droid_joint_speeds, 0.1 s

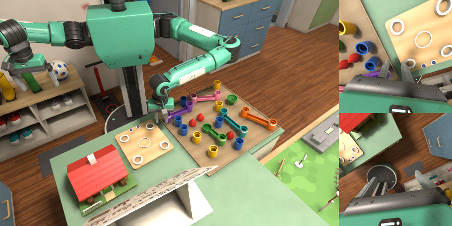R joints 140 67 -119 118 -65 98 -132, 451 -352 1071, 0 0 -100, 0 -100 0, 110. L joints 91 33 -96 106 89 -85 61, 544 108 850, -1 0 -100, -21 -98 0, 33. Torso joints 533. Base. Camera 1192 1 1561, -68 15 -71, 23 97 -1

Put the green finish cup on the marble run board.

[0.11, -0.07, 0.08, -0.14, 0.14, 0.15, -0.03, 0.00, 0.31, 0.36, -0.12, -0.15, 0.29, -0.05, 0.04, 0.65, -0.094, 0.000, 0.000, 0.00]
